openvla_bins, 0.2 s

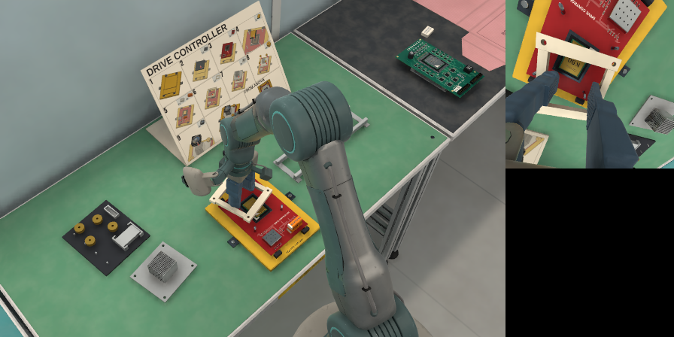R -44 83 1447, -6 66 74, -52 61 -59, 50. Base. Camera 1273, 1 -60 -80

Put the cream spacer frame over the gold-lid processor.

141 131 126 128 144 149 150 128 128 128
